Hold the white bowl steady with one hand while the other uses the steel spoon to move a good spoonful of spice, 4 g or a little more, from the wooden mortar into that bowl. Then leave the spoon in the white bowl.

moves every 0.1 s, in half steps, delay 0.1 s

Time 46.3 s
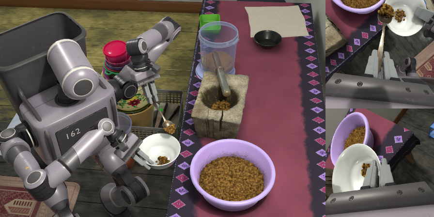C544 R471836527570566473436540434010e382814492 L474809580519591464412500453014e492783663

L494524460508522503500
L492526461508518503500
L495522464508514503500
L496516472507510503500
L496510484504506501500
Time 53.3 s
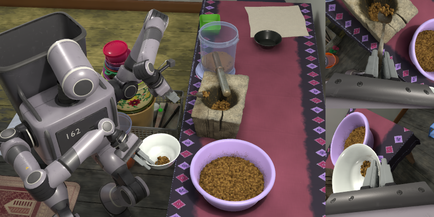C544 R471836527570566473436540434010e382814492 L497818594549584522541500409014e480768654

L563524513496462503500
L561526513491468509500
L548528511484480516500
L536528509479492521500
L528520510475498526500
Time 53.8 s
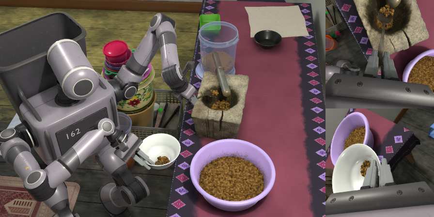C544 R471837527570566473436540434010e382814492 L513825597532589531569500428014e487772653

L524510511472500530500
L522496513470500531500
L520484515470500531500e512544539
L521480517470502531500e504532530
L523482519470502531500e502526524
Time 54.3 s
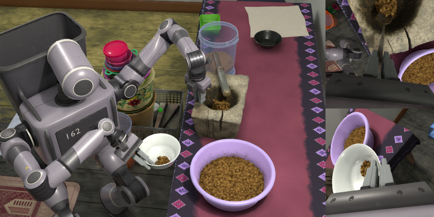C544 R471836527570566473436540434010e382814492 L520826601505600505570500429014e493787665

L527486520470500531500e505528519
L528488522472500530500e504524514
L523492519477500524500e505518507
L516496514484500516500e503510504
L509500509493500509500e500502502
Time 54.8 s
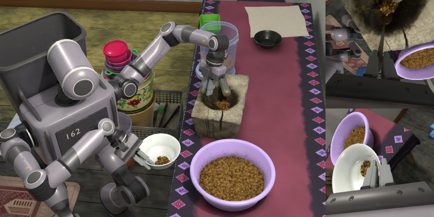C544 R471837527570566473436540434010e382814492 L527822606477595478570500428014e494794670

L503500504
hold
hold
hold
hold
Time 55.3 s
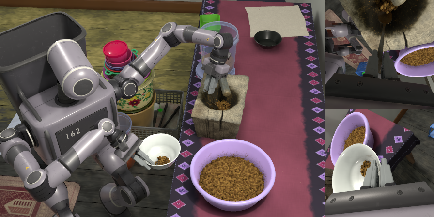C544 R471836527570566473436540434010e382814492 L529822607474593475570500428014e495794670

hold
hold
hold
hold
hold
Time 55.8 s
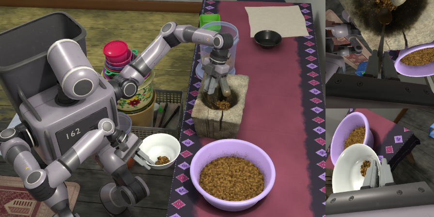C544 R471836527570566473436540434010e382814492 L529822607474593475570500428014e495794670

L494486489505500493500
L489470477514500486500
L483456468521498479500
L485448466523498474500
L489438469524504472500
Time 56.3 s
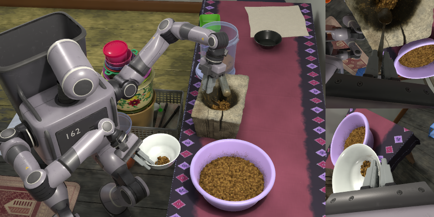C544 R471836527570566473436540434010e382814492 L526816603483597484570501429014e492785665

L490436475524510472500
L460452476517530475500
L424474477509552480500
L411490483504564485500
L413498484503566490500
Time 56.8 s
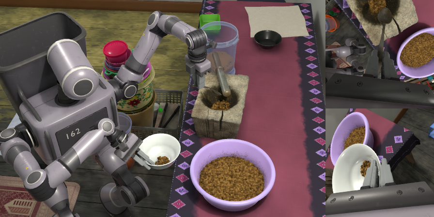C544 R471836527570566473436540434010e382814492 L516803595507600502551498414014e482771656

L419502488501566492500
L426502491501566492500
L432502494501566492500e507518519
L440502493501566492500
L450502489501566494500
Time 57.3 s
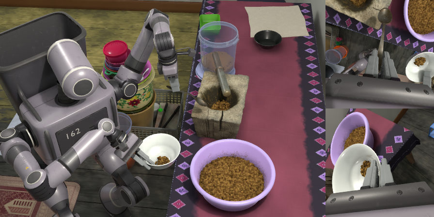C544 R471837527570566473436540434010e382814492 L494803592517599496491498400014e480773663

L457500484501566494500
L463502479499566496500
L468502472500564498500
L474502463500562498500
L479502457500558498500
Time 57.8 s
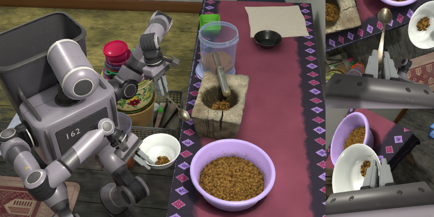C544 R471836527570566473436540434010e382814492 L483804587516598486433500426014e484775663

L483502450500558500500
L484502446500558500500e522494458
L489502439500558500500
L495508436498560500500
L511536448496564501500
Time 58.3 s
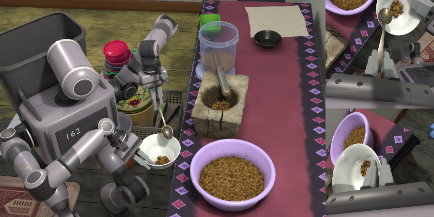C544 R471836527570566473436540434010e382814492 L478805571505598479402500478014e490773649

L528564468494564499500
L534574483492554501500
L529568492492538501500
L517556493494520499500
L503542495496508501500e516524502
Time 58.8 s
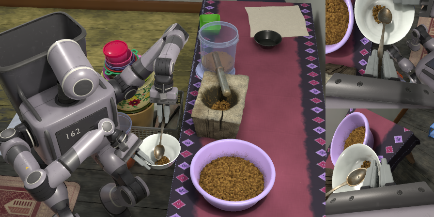C544 R471836527570566473436540434010e382814492 L484820564493596474403500524014e499783649

L498520498e510514501
L500506500e504506499
hold
hold
hold
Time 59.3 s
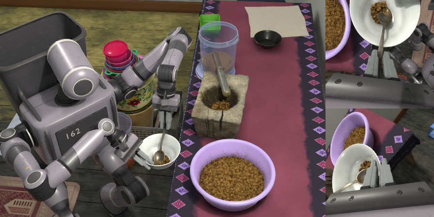C544 R471837527570566473436540434010e382814492 L485826563492596472404500527014e502787649

hold
hold
hold
L500500500500500500523
hold
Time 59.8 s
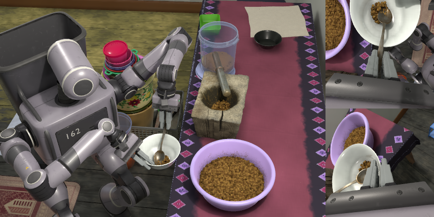C544 R471837527570566473436540434010e382814492 L485825563492596472404500527014e502787649

hold
hold
hold
hold
L500492502
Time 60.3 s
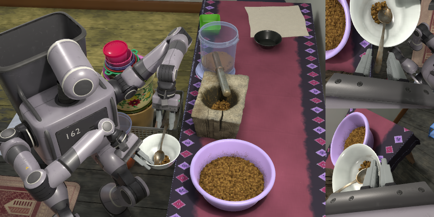C544 R471836527570566473436540434010e382814492 L485825563492596472404500527037e502787649

L501476504
L499460504498502498500
L492446503495508497500
L484448498487520496504
L468474489477534493500
